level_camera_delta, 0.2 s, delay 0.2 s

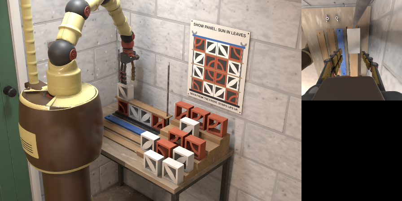R -130 981 2470, 0 100 1, 68 -1 73, 68. Base. Camera 1255, 0 41 91, 100 -1 0

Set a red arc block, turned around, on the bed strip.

R548483412499499500501 B500500500
